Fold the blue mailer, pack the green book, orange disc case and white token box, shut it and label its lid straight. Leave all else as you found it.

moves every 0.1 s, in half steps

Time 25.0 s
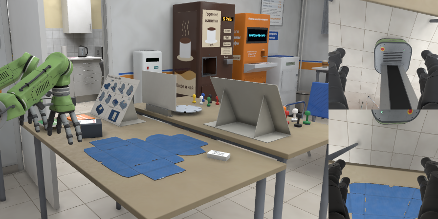C512 R408588528500600500427500569126t518426647i518574647m482574647r482426647e373553465 L363589571500600500573500431126t518574647i518426647m482426647r482574647e302553532

R498500499 L498500499
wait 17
R501498503 L501498498t500499500i500501500m500501500r500499500
R511498520503496497500t500506500i500494500m500494500r500506500 L509498504t500494500i500506500m500506500r500494500
R513498541509490495500t500512500i500489500m500489500r500511500 L519498512500496500500t500488500i500512500m500512500r500488500
R485494555514482493500t500511500i500489500m500489500r500511500 L525500524500482500500t500489500i500512500m500512500r500488500
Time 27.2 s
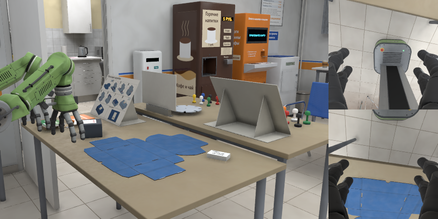C512 R410587533502600503425499566119t518432647i518568647m482568647r482432647e375555469 L365589572500600500573500432119t518568647i518433647m482433647r482567647e304553534

R453488558519476491500t500509499i500490499m500490499r500511499 L525500533501462498500t500491500i500511500m500511500r500489500
R425486546521474487500t500506500i500489500m500489500r500511500e487524485 L514498539503438499500t500494500i500511500m500511500r500489500
R414486532522474485500t500505500i500489500m500489500r500511500e483516469 L501496542503420499500t500495500i500511500m500511500r500489500e515506511
R424488519522474485500t500506500i500488500m500488500r500512500 L491494542503412497500t500495500i500511500m500511500r500489500
R445490511519476486500t500507500i500489498m500489498r500511498 L486494542503412497500t500493499i500511497m500511497r500489497
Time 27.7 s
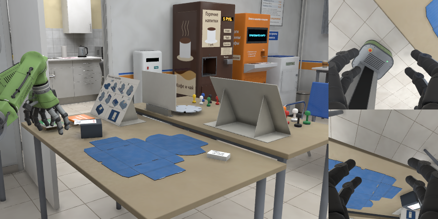C512 R391584545512596525410500544087t518446647i518549647m482549647r482452647e372561465 L367589584501600501600500495087t518555647i518452647m482452647r482549647e310554539

R472496505511484494500t500508500i500489493m500489493r500511493 L487496545502412496500t500492500i500511493m500511493r500489493
R493500501503494499500t500508500i500488488m500488488r500512487 L487498545502412496500t500491500i500512487m500512487r500488487
Rt500508498i500488486m500488486r500512486 L483498543501412498500t500491498i500512487m500512487r500488487
Rt500509494i500489490m500489490r500510490 L480498541501410498500t500491494i500510491m500510491r500490491
Rt500509491i500496495m500496495r500504496 L480496541502410496500t500491491i500504496m500504496r500496496
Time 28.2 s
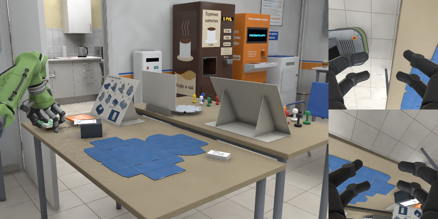C512 R389584546512595528408500540058t518458644i518531632m482531632r482469632e372563463 L364589595501600502576497565056t518542644i518469632m482469632r482531632e313556544

Rt500510488i500497499m500497499r500503499 L479496539502412496500t500490487i500503498m500503498r500497498
Rt500511490 L479496539502412496500t500489489
Rt500511497i500491497m500491497r500509497 L479496539502412496500t500490498i500510497m500510497r500490497
Rt500496504i500499500m500499500r500501500 L478498541502412496500t500505505i500501500m500501500r500499500
Rt500497499 L477498538502412495500t500504501
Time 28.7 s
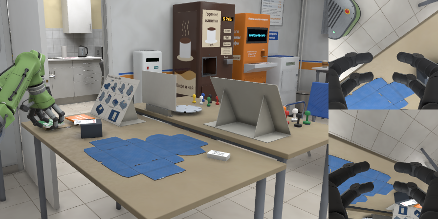C512 R389584546512595528408500540040t518469636i518525630m482525630r482475630e372563463 L357588608502600505493495600040t518532636i518475630m482475630r482525630e314557549

Rt500499496 L481496529501412494500t500501495
Rt500504495 L487496520500418496500t500496495
Rt500500499i500498499m500498499r500502499 L493498510501448498500t500496497
Rt500507498i500486494m500486494r500514494 L497498501501482498500t500494499i500511496m500511496r500489496
Rt500502500i500501500m500501500r500499500 Lt500499500i500499500m500499500r500501500
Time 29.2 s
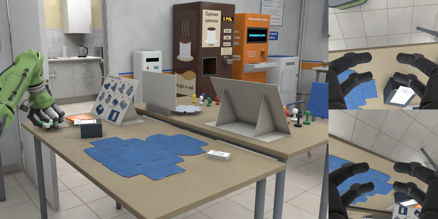C512 R389584546512595528408500540032t518473631i518521628m482521628r482479628e372563463 L355588612503600506447496585033t518527631i518477629m482477629r482523629e314558551

hold
Rt500498500 Lr500506502
hold
R499498497
L499498497
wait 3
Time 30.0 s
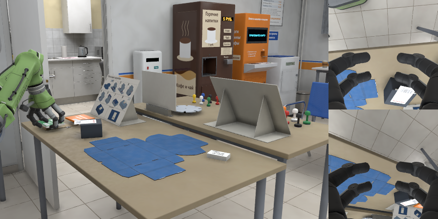C512 R389584546512595528408500540040t518472630i518528630m482528630r482472630e372563463 L355587612503600506448496585040t518528631i518472630m482472630r482528631e314558551

B505501496
B513503488
B523506479
B531507471
B539509464
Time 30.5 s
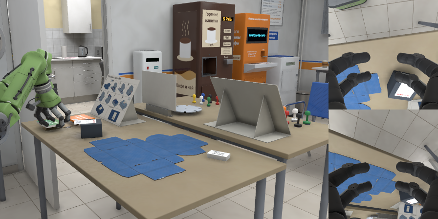C512 R397583549514595528411500545040t518472630i518528630m482528630r482472630e375563468 L367587617504600506453496588040t518528631i518472630m482472630r482528631e322558559

B546510457
B552511452
B555511449
B557512447
B558512446
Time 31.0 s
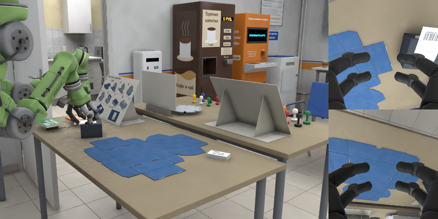C512 R421584558518595525419500559040t518472630i518528630m482528630r482472630e388563482 L403587630504600505468496595040t518528631i518472630m482472630r482528631e353558582

B557511447
B555511449
R498498495 B551511453
B546510457
B539508463
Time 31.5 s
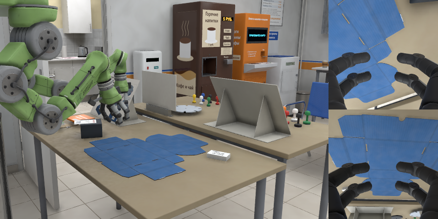C512 R454584563523595520433500575040t518472630i518528630m482528630r482472630e403563494 L451588638505600504488496599040t518528631i518472630m482472630r482528631e387558599

B531507470
B523505479
B514503487
hold
hold
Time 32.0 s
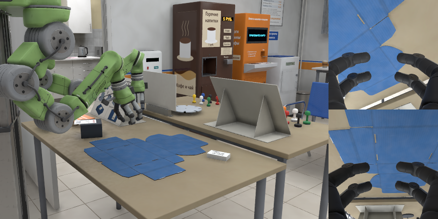C512 R465584563524595518439500579040t518472630i518528630m482528630r482472630e409563498 L468588637505600504495496600040t518528631i518472630m482472630r482528631e401558603

R495500498t500501500 L496498498 B500500500
R494512504501500498500t500495502i500505502m500505502r500495502 L508508506497506501500
R497530512503500497500t500492507i500511509m500511509r500489509 L523522517496514505500e520496513
R494544519503500497500t500487513i500512514m500512514r500488514e497518497 L533534525496516505500e527496518
R489550521504500495500t500485513i500516513m500516513r500484513 L536538527495516502500
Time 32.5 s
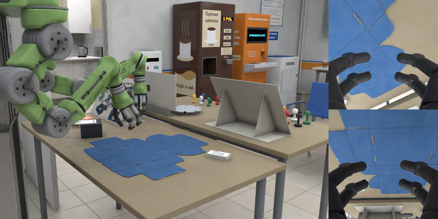C512 R464588564526595520439500579053t518466635i518535636m482535636r482465636e409567497 L470591639503600502502498600040t518528631i518472630m482472630r482528631e406557606

R482552521504500495500t500484509i500518508m500518508r500482508e494514489 L536536529496516500500e533498523
R480552520504500495500t500485504i500516503m500516503r500484503e495504491 L534538528496516500500e533496523
R483552519504500495500 L534538528496516500500
R483554519507498494500t500493500 L534540528496516500500
R484554521 L536540529496514500500
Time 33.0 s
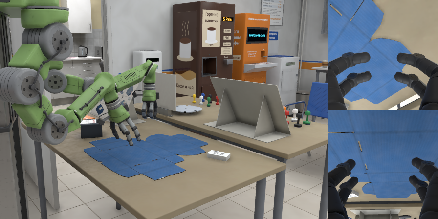C512 R460604571530593523439500579098t518443647i518558647m482558647r482442647e407571492 L481603648500600495519505598040t518528631i518472630m482472630r482528631e416557613

R486554522504500495500 L537540529496514500500
R485554520504500495500 L537538529496516500500
R485550520504500495500t500500499 L536538529496516500500
R486540516504500495500 L534540528496516500500
R490532509504498495500 L532542527496514498500
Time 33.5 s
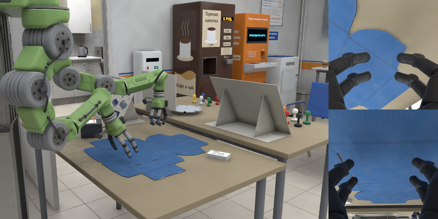C512 R456618577534590526439500579100t518442647i518558647m482558647r482442647e407576490 L492615656497599489533511594040t518528631i518472630m482472630r482528631e428555622

R494528504 L527546523496510498500
R497526501 L522548519499506497500
R498528499 L517542512
R499528497 L508532506
R498530495 L504516502
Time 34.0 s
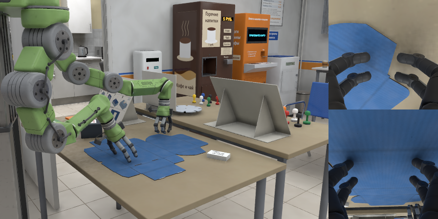C512 R456623578535589528438499579100t518441646i518557646m482558647r482442647e407577489 L497626660497599488538512592040t518528631i518472630m482472630r482528631e435552627

L502506501
Rt501502501 L502502501500500500500
Ri500502501
Rt501502502
Rt501503502i500503501
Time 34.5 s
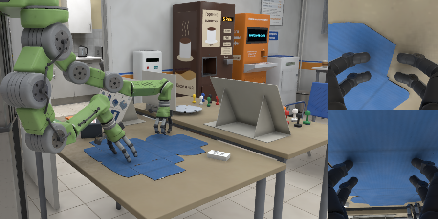C512 R456623578534590528438499579100t518441646i518557646m482558647r482442647e407577490 L498627661497599488537512592040t518528631i518472630m482472630r482528631e435552628

hold
L502500501
Ri500504501 L504500502
Rt502503501
Ri500504502
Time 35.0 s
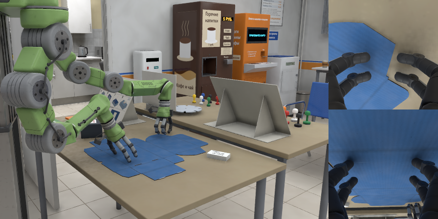C512 R456623578535590528438499579100t518441647i518557646m482558647r482442647e407577490 L498627661497599488537512592040t518528631i518472630m482472630r482528631e436552628

hold
Rt502504501
R501530494498502499500i500505501 L502506501
L502516501
Ri500505500 L502518501
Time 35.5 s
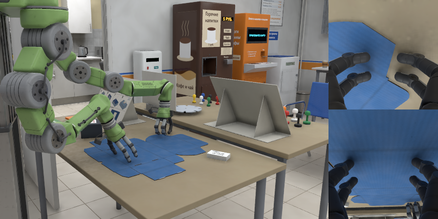C512 R456623578534590528438499578100t518442647i518557647m482558647r482442647e407577490 L498628661497599488538512592040t518528631i518472630m482472630r482528631e436552628

L501508498
Rt501503501 L496502494
L493502490
L492502488
L492502488
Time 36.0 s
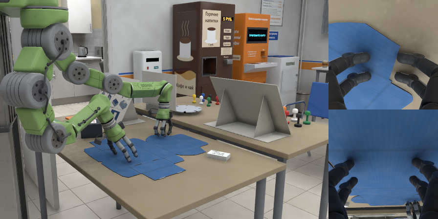C512 R456623578534590528438499578100t518442647i518558647m482558647r482442647e407577490 L497629659498599488538512592041t518529631i518472630m482472630r482528631e434554626

Ri500505500 L495502491
Ri500505499
L497500497500500504500t500496499
L497494497503500512500t500495499
R498530495 L497488497506504522500
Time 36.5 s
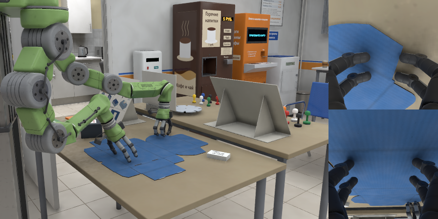C512 R456623578535590527438500579100t518442647i518558646m482558647r482442647e407577490 L496628658494599490538512592044t518532632i518472630m482472630r482528631e435553626

Rt501503500i500505500 L497482497508506532500t500493498
L493478495511510535500t500493497
Re498502495 L492478494511516531500t500492497e554444495
L487482494508524526500t500497498i500502499m500502499r500497499
Rt502503501 L485484494507530523500t500494498i500511496m500511496r500488496
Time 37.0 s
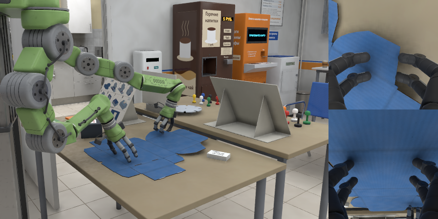C512 R456623578534590528438499579100t518442646i518558646m482558647r482442647e407577490 L495623658467594502547515587042t518530631i518472630m482472630r482529630e449539626

Ri500505501 L483486495507538518500t500491497i500517493m500517493r500481492e507510475
Re498510495 L480492496504548515500t500500501i500497502m500497502r500497500e480548465
L474502495503558514500r500497500
Rt501503502 L473506497503564512500i500489504m500489504
L480496500494548504500t500502500r500488498
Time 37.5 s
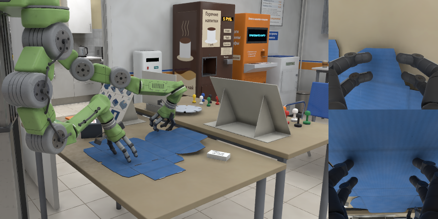C512 R456623578534590528438499578101t519442646i518559646m482558647r482442647e407578490 L491620660462589525580517558037t518527631i518474631m482474631r482542633e444547617

L492486499475518498500r500482497
L496480498466498494500r500479496
L492474492466492487500r500477494
L483466484468486477500r500476493
Rt501504501i500504501 L474456475468480469500r500475492
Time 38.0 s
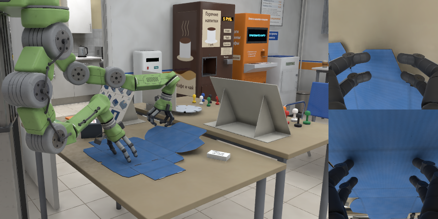C512 R456623578534590527438500578101t518441647i518558647m482558647r482442647e407578490 L489613660475597502582520553040t518528630i518472630m482472630r482539633e437546623

L472462475474482475500r500474491
L482484481r500474491
L492504488496500500500r500476491
Ri500504500 Lr500482494
Lr500487497
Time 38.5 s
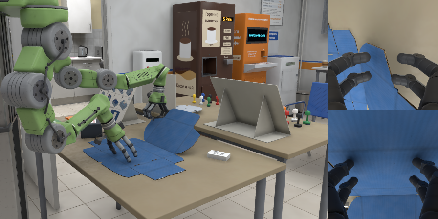C512 R456623578534590528438499578101t518442647i518559647m482558647r482442647e407578490 L487607657488599490579515559040t518528630i518472630m482472630r482520624e429549623

Rt502504500 Lr500491501
Ri500503500 Lr500495503
Lr500498505
Rt501504501 L482496481492500499500r500500506
L454466465479494493500r500501507
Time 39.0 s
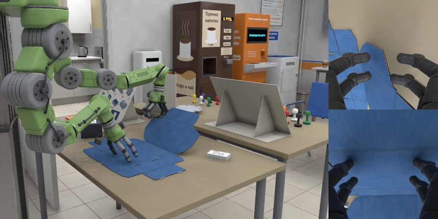C512 R456623578534590528438499578101t519442646i518559646m482558647r482442647e407578490 L486605656489599488579516559040t518528630i518472630m482472630r482521626e428548623

L435454454473494488500r500500506
Ri500502501 L429460454476502485500r500499504
L431478459482518481500r500499503
Rt501504501e498506495 L436498466488540477500r500500502e428494464
Ri500501501 L454520480498562471500r500500501
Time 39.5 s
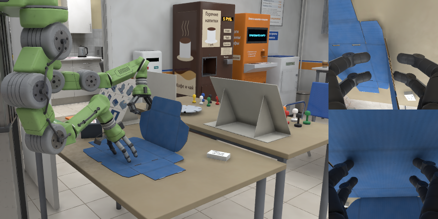C512 R456623578534590528438499578101t518442646i518559646m482558647r482442647e407578490 L469596645504595470588511546040t518528630i518472630m482472630r482525633e408548616

L481540503506582461500r500500499
R500530496 L497542512508570466500
L503522508505536483500r500500498
Rt502505502
Ri500500501 Lr500500498
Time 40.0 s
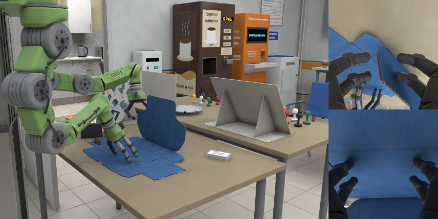C512 R456623578534590528438499579101t518442646i518559646m482558647r482442647e407578490 L467603646512595471599488502040t518528630i518472630m482472630r482527632e403552613

hold
L508510506504524495500
L520528515510566482500r500499499
L532544516512594477500
L539550511511602479500
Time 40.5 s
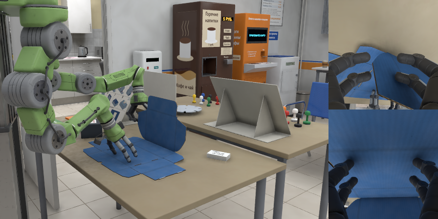C512 R456623578535590528438500579101t518442647i518559646m482558647r482442647e407578490 L470608648510596472590480461040t518528630i518472630m482472630r482528630e407551616

Rt502505501i500500501 L540556502512594488500
L538568493513578495500r500499500
Rt501505500i500500501 L534574487518556504500
Ri500499501 L525570487525536513500
L513550486524520515500
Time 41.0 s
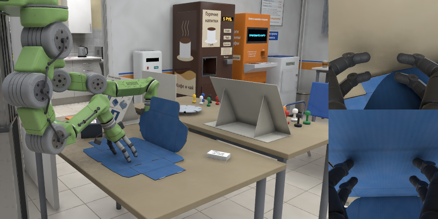C512 R456623578534590528438499578101t519442646i518559646m482558647r482442647e407578490 L479625647493598484548489413040t518528630i518472630m482472630r482527630e419552617

L496524485
L489504486501502498500r500500501
L488492488492500494500
L486484487485498494500
Ri500498502 L485480485480500491500r500501500
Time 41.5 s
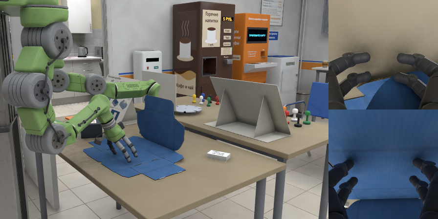C512 R456623578534590528438499578101t518442646i518559646m482558647r482442647e407578490 L478626644492598484546490412040t518528630i518472630m482472630r482527631e417553615

Rt501505502 L480478476477502492500
Ri500497502 L474478469482504492500
L464482462488508493500r500503502
Rt502506502 L455488454492512494500r500505503
L445498446496514500500r500507505
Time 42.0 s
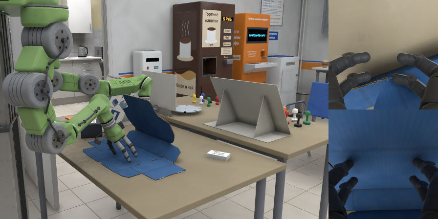C512 R456623578534590528438499578101t518441647i518559646m482558647r482442647e407578490 L472617636500595469540472413040t518528630i518472630m482472630r482523625e409552612

L441510441500510504500r500508508e448518455
L444524443505506509500r500510510e449530456
Rt501506501e497500492 L452536446506502511500r500512513e456532461
Ri500497501 L463544451507498514500r500514514
Rt502507500 L478526464508494512500r500510507
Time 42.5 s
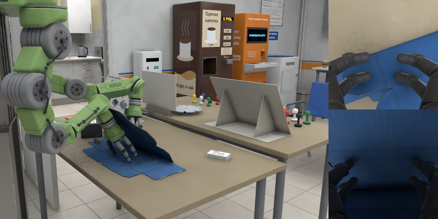C512 R455623578535590528438500578101t518441647i518558647m482558647r482442647e407578490 L460618624493595470538475411040t518528630i518472630m482472630r482528631e398556603

L483524469506492511500r500509506
L489522475505490509500
L492518483504492506500r500509504
L492516488
L498508499498504499500m500500501r500512504
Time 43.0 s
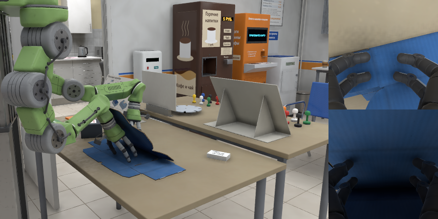C512 R456623578534590528438499578101t519441646i518558646m482558647r482442647e407578490 L457621619488596474545482413040t518528630i518472630m482472629r482525632e397557601

Rt501508501 L505494518495510491500
L517480536491510485500r500512503
Ri500496502 L529470550489500486500
L527466564487486494500r500504500
Rt501507502 L519464580487472505500r500498498
